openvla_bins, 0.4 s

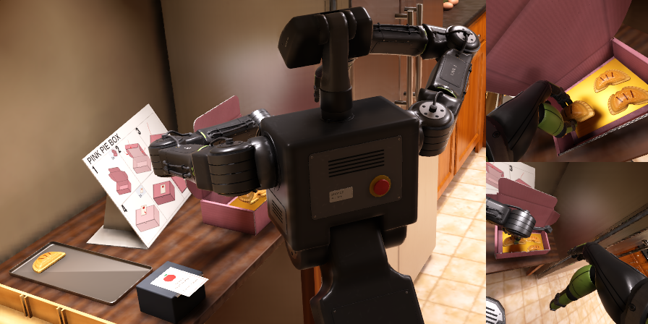R 218 -148 1805, 9 91 41, -29 -37 88, 96, tips 15 -12 123, 21 106 124, 4 106 125, -13 107 122, -28 104 102. L 10 73 1988, 20 92 33, 84 1 -54, 29, tips 15 -21 124, 23 -66 126, 6 -66 126, -10 -40 65, -22 -40 58. Base. Camera 992, -9 -91 -41

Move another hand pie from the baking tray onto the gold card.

128 128 128 128 128 128 255 128 128 128 128 128 128 128 128 128 128 128 128 128 128 128 136 171 148 128 128 128 71 128 128 128 128 128 128 128 128 128 128 128 128 128 128 128 128 128 128
